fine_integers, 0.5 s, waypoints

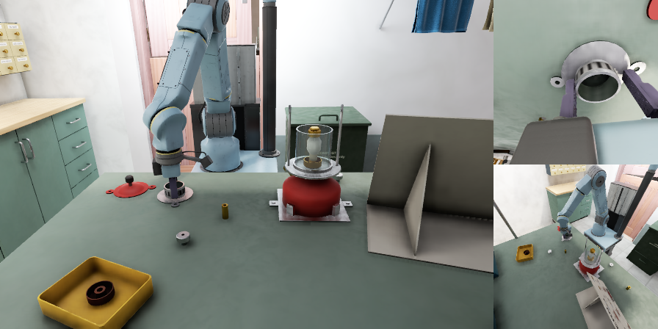R 460 -64 22, 1 0 -100, -97 -26 -1, 63. Base. Camera 1184 180 405, -92 -7 -39, -6 100 -3
46046,-6423,2222,-24868,19054,-70,6314,0,0,0

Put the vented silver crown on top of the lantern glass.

45953,-6445,2058,-24870,19073,-85,2314,3,8,0
